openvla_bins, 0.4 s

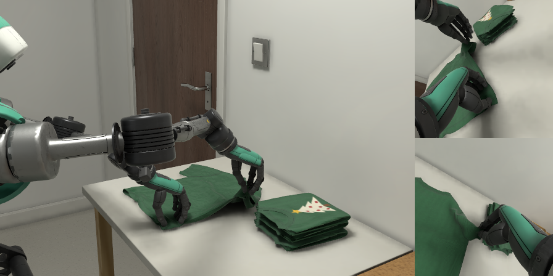R 109 133 1286, 6 96 28, 96 -13 23, 0, tips 15 40 124, 21 51 126, 4 49 125, -13 47 122, -27 49 109. L -91 211 1231, 4 96 28, -91 15 -39, 28, tips 15 -25 124, 21 -69 125, 4 -69 125, -12 -68 122, -28 -71 109. Base. Camera 593, 1 -95 -30

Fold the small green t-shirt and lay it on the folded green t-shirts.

128 128 128 128 128 128 0 128 128 128 128 128 128 128 128 128 128 128 128 128 128 128 127 115 124 130 160 139 76 128 128 128 128 128 128 128 128 128 128 128 128 128 128 128 128 128 128
